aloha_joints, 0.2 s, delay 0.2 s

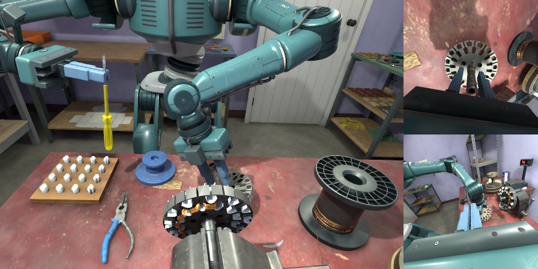R joints 59 68 -70 114 -22 40 -87, 412 -109 287, 9 99 -14, 100 -9 0, 3. L joints 84 19 -108 91 -109 91 49, 465 131 73, 11 40 -91, 44 80 41, 33. Torso joints 391. Base. Camera 844 77 432, -85 3 -53, 0 100 4
[1.462, 0.332, -1.891, 1.591, -1.906, 1.592, 0.851, 0.30, 1.023, 1.191, -1.227, 1.994, -0.379, 0.701, -1.520, 0.03, 0.391, 0.000, 0.000, 0.000]

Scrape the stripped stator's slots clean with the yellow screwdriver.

[1.443, 0.344, -1.906, 1.585, -1.935, 1.560, 0.844, 0.30, 1.023, 1.191, -1.227, 1.993, -0.379, 0.701, -1.519, 0.00, 0.391, 0.000, 0.000, 0.000]
